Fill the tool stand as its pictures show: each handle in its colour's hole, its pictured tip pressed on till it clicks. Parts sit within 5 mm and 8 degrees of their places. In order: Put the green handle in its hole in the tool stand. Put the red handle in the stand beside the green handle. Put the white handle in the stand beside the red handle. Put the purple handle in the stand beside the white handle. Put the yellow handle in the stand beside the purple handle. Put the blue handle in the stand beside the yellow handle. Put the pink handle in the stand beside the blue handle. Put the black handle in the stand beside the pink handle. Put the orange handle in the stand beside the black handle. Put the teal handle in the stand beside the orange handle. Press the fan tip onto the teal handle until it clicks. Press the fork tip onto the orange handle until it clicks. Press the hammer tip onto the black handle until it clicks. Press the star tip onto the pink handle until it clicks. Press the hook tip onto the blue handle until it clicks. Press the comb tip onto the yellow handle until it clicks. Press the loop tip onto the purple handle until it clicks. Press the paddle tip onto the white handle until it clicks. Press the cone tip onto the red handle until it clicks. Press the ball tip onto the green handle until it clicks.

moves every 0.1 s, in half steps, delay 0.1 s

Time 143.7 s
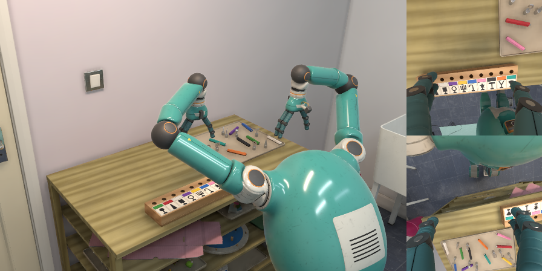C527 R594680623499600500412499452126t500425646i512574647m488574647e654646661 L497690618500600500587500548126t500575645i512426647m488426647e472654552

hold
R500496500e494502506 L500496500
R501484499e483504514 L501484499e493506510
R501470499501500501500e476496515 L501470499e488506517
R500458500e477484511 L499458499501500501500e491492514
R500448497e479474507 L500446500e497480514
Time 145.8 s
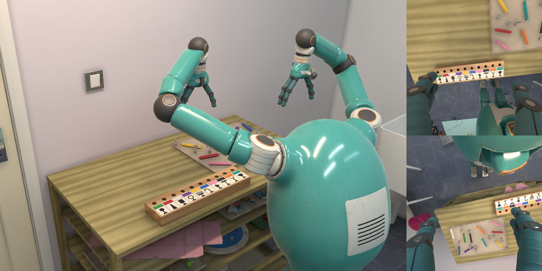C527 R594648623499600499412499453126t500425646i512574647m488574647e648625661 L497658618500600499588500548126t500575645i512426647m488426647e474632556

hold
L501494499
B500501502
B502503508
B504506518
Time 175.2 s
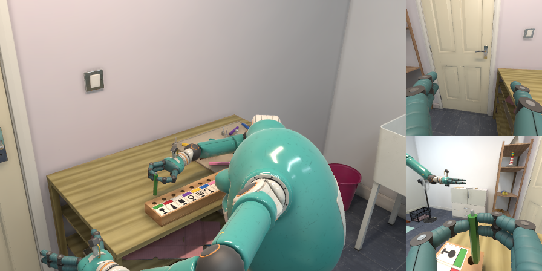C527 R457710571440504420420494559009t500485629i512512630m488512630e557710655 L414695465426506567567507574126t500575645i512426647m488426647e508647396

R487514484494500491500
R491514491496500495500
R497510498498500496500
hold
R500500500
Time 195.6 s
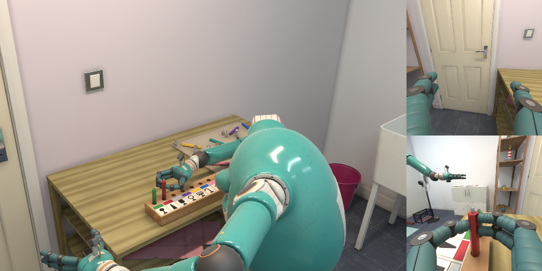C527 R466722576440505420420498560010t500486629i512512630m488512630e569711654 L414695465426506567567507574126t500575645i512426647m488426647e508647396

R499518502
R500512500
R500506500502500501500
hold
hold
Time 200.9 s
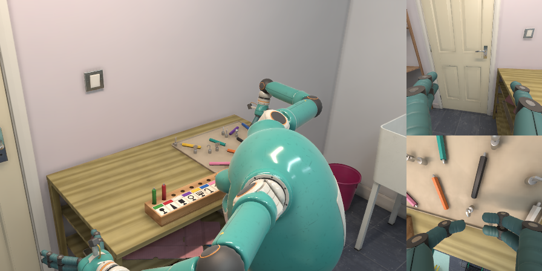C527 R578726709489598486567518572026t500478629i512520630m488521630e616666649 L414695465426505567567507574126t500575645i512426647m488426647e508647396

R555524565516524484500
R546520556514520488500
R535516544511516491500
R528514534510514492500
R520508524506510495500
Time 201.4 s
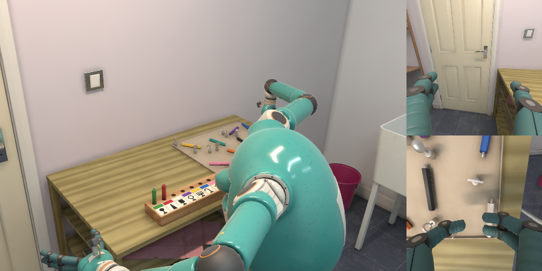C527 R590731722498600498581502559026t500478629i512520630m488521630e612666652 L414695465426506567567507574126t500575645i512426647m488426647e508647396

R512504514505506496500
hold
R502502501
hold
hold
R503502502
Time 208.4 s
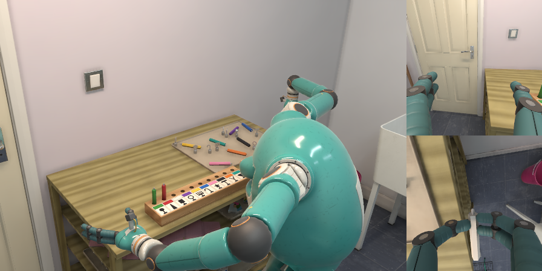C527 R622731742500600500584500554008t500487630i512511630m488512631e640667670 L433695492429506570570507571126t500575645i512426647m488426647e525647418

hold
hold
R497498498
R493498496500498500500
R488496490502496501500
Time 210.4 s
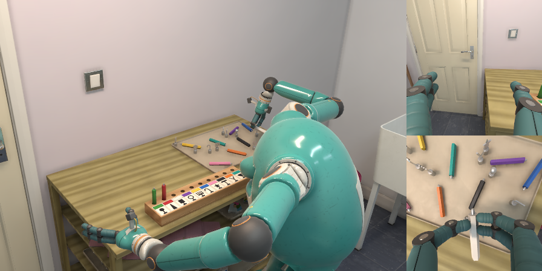C527 R564718704473596506544507589008t500487630i512511630m488511631e645675665 L433695492429506570570507571126t500575645i512426647m488426647e525647418

R391484411503472525500
R391486407503472528500e471520519
R394488402502472527500e470506524
R397490398500472526500e462504530
R396492395499472531500e452516531
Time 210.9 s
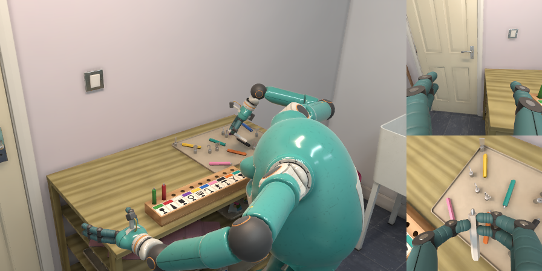C527 R537715680452588500520511597008t500487630i512511630m488511631e638678669 L434695492429506570570507571126t500575645i512426647m488426647e525647418

R395494393500470533500
R400500389497470534500
R404500386496470536500
R408502384495472537500
R412502382494472539500
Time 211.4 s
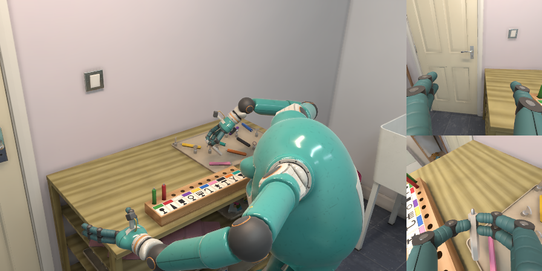C527 R506714647428567481486513598008t500487630i512511630m488511631e619687679 L433695492429506570570507571126t500575645i512426647m488426647e525647418

R417502381494470539500
R426502389493472536500
R454502430495482523500
R485502476
hold
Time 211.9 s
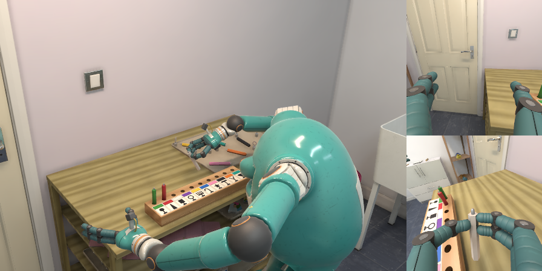C527 R491713623419547464465510593008t500487630i512511630m488511631e603701678 L433695492429506570570507571126t500575645i512426647m488426647e525647418

hold
hold
hold
R499502502
R498502503
hold
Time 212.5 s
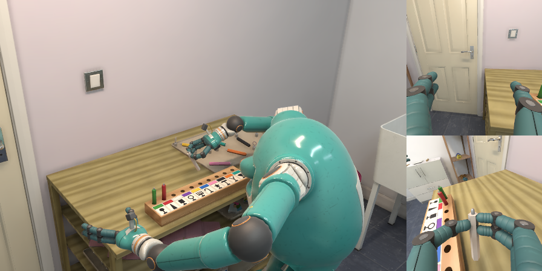C527 R490714624419547464465510593008t500487630i512511630m488511631e603701678 L434695492429506570570507571126t500575645i512426647m488426647e525647418

hold
hold
R475498453496490514500
R449498408492478531500
R447500397490476534500
R459500405489476531500
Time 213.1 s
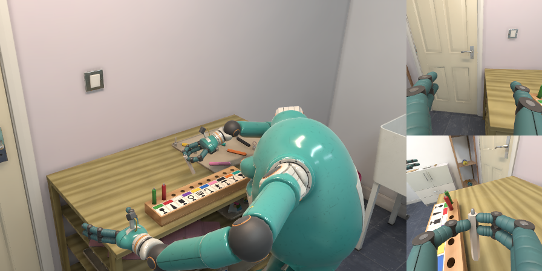C527 R483714611418534454454508589008t500487630i512511630m488511631e593713672 L433695492429506570570507571126t500575645i512426647m488426647e525647418

R467500417492480528500
R471502430493484522500
R479502439493484519500
R488502448491484518500
R490502460494488513500
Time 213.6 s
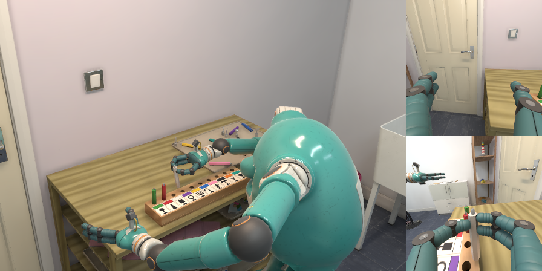C527 R476714590422512438438502579008t500487630i512511630m488511631e582720667 L433695492429506570570507571126t500575645i512426647m488426647e525647418

R491500470496492510500
R494500480
R498502489498498503500
R500502496499498502500
hold
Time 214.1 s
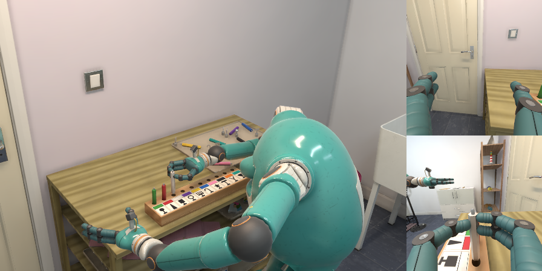C527 R474714583425505434434500575008t500487630i512511630m488511631e578721666 L433695492429506570570507571126t500575645i512426647m488426647e525647418

R500498500
hold
hold
R502502501501500503500
R503504499502500504500
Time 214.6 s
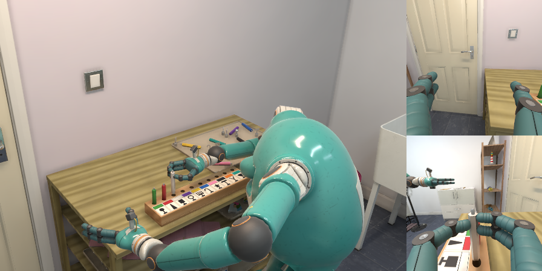C527 R474714583425505434434500575008t500487630i512511630m488511631e578720667 L433695492429506570570507571126t500575645i512426647m488426647e525647418

R503510499503500502500
R503512499
R502514501502500501500
R500518500
R499522502
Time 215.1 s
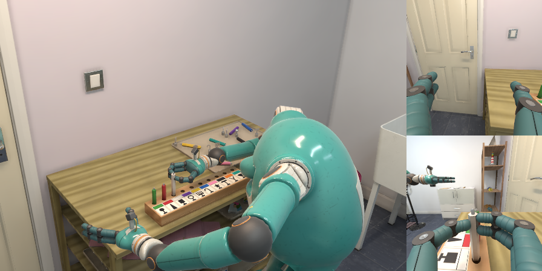C527 R475717583425504434434497575008t500487630i512511630m488511631e578720667 L433695492429506570570507571126t500575645i512426647m488426647e525647418

R500524504
R500526504
R501524503
R500518500
R500512500
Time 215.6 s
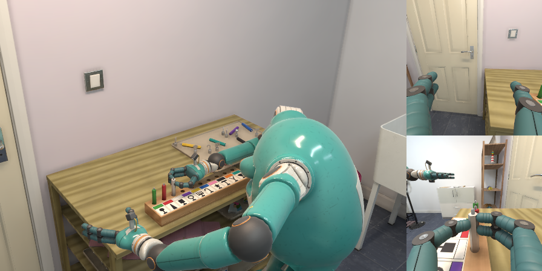C527 R475723584425504434433497575008t500487630i512511630m488511631e578719668 L434695492429506570570507571126t500575645i512426647m488426647e525647418

R500506500
hold
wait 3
R500498500
hold
R501498498
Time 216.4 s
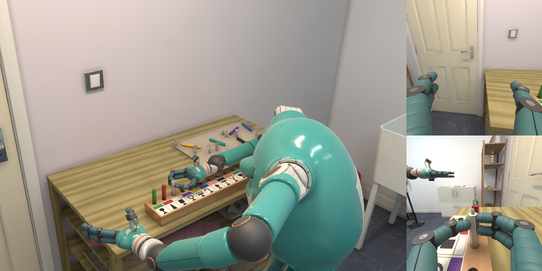C527 R475724584425504434433497575008t500487630i512511630m488511631e578719668 L433695492429506570570507571126t500575645i512426647m488426647e525647418

hold
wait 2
Rt500508495i500493496m500495497
Rt500501500i500499500m500499500
Rt500498500i500501500m500501500
Rt500497500i500503500m500503500
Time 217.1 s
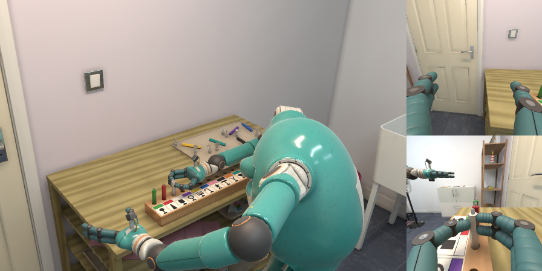C527 R475724584425505434433497575009t500486630i512512631m488512631e578719668 L433695492429506570570507571126t500575645i512426647m488426647e525647418

Rt500496500i500504500m500504500
Rt500493500i500508500m500508500
Rt500494499i500507500m500507500
hold
hold
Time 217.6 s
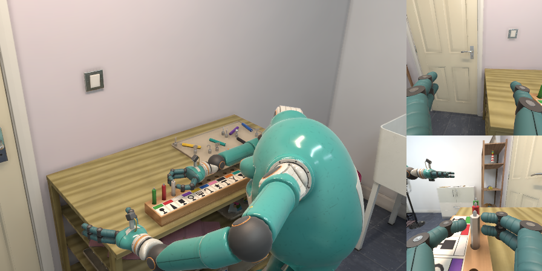C527 R475724584425505434433497575025t500478630i512520631m488520631e578719668 L433695492429506570570507571126t500575645i512426647m488426647e525647418

hold
hold
hold
hold
hold
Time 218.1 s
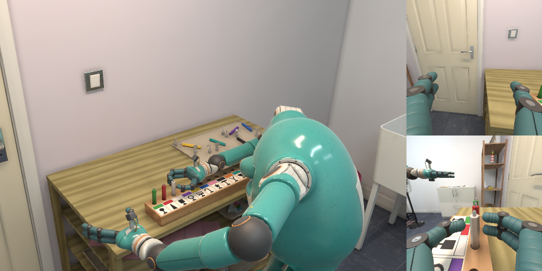C527 R475724584425505434433497575026t500478629i512521631m488521631e578719668 L433695492429506570570507571126t500575645i512426647m488426647e525647418

hold
hold
R506488506
R515476514
R523466520
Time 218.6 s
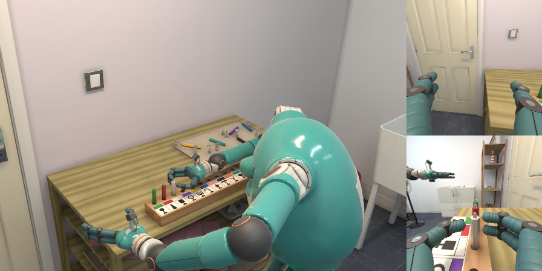C527 R476721585425505434433497575026t500478629i512521631m488521631e580718669 L433695492429506570570507571126t500575645i512426647m488426647e525647418

R525462523
R523472527502500497500
R520484532503500495500
R520494539505498492500
R522498547508498491500
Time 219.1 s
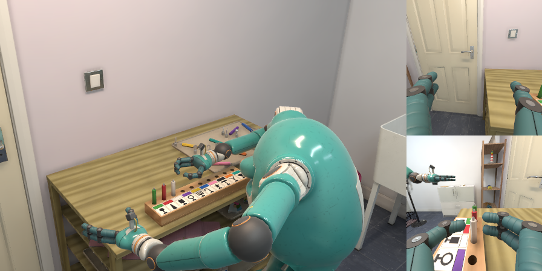C527 R483715594426509434433498574026t500478629i512521631m488521631e586706678 L433695492429506570570507571126t500575645i512426647m488426647e525647418

R525498557512500489500
R531500567513500487500
R536500578514500483500
R539500584515500481500e498304525
R541500592516500482500e496308500
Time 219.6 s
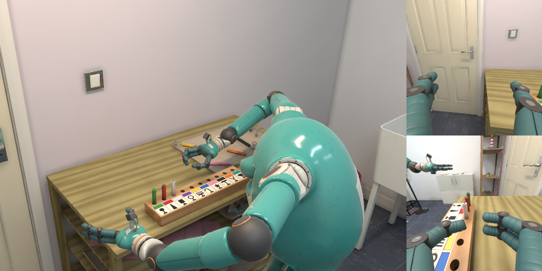C527 R492715613428527436433498574026t500478629i512521631m488521631e589666689 L433695492429506570570507571126t500575645i512426647m488426647e525647418

R542500598517500480500
R545498605522498481500
R550500611528496482500
R552500616534490488500
R550500618541482495500
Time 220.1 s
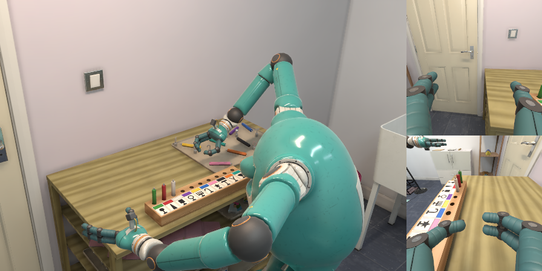C527 R505715643436552443430491571026t500478629i512521631m488521631e588625679 L434695492429506570570507571126t500575645i512426647m488426647e525647418

R549502617550470503500
R550504615559458512500
R552508616565446518500
R549510617570434521500
R549512617570424521500
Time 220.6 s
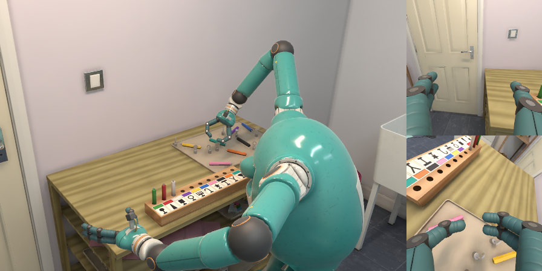C527 R519716675451575456413454519026t500478629i512521631m488521631e586615672 L434695492429506570570507571126t500575645i512426647m488426647e525647418

R549516617568418520500
R550518618563414517500
R552518616560410514500
R550520615555406511500
R550520615552404507500
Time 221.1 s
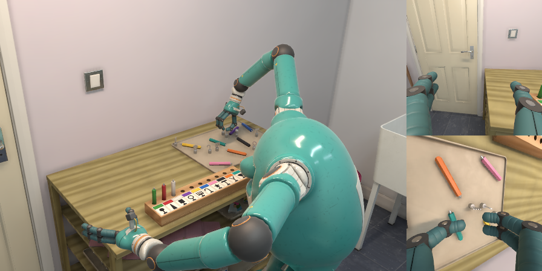C527 R534721708470591472445459427026t500478629i512521631m488521631e588622677 L434695492429506570570507571126t500575645i512426647m488426647e525647418

R548520614548400502500
R546518610543398499500
R541520602537398498500
R536520592532398499500
R532518580525402497500
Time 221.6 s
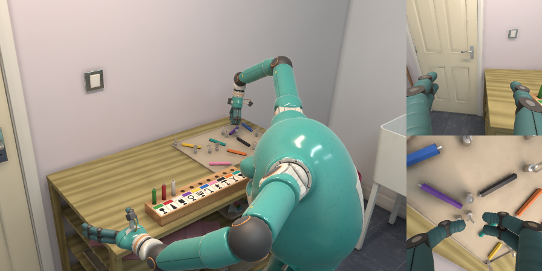C527 R547726737489599489533494406026t500478629i512521631m488521631e589638685 L433695492429506570570507571126t500575645i512426647m488426647e525647418

R525516568520412494500
R521516556516426494500
R517514544512442493500
R513508532508458495500
R506504520507472497500
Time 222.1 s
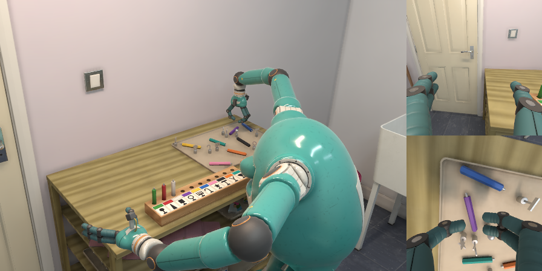C527 R554730751499600498582500443026t500478629i512521631m488521631e588652688 L433695492429506570570507571126t500575645i512426647m488426647e525647418

R502502511504484498500
R502502504
hold
R500500500
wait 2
R496502502
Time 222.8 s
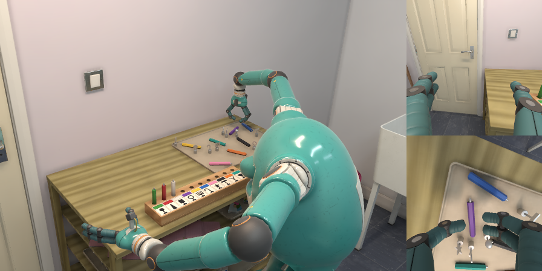C527 R554731753500600500586500449026t500478629i512521631m488521631e588653688 L433695492429506570570507571126t500575645i512426647m488426647e525647418

R494512506
R493524507
R496536507500498500500
R497542505
R498542503
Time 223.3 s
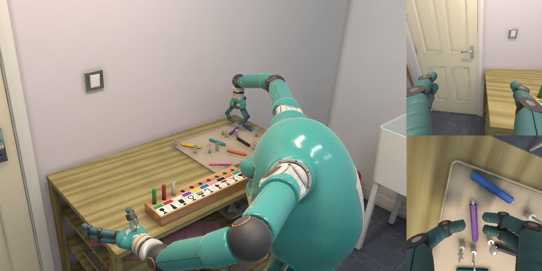C527 R553737754500600500587500450026t500478629i512521631m488521631e585660689 L433695492429506570570507571126t500575645i512426647m488426647e525647418

R499536502
R500528500
R500522500
R500516500
R500510500
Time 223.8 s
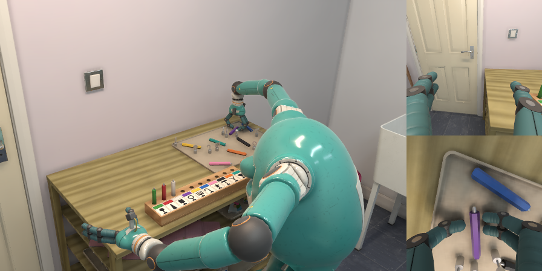C527 R553745754500600500587500450026t500478629i512521631m488521631e584666689 L434695492429506570570507571126t500575645i512426647m488426647e525647418

R500508500
hold
R500508500
Rt500500501
Ri500501501
Rt500506501i500496501m500496501
R500506500t500505500
Ri500495500m500495500
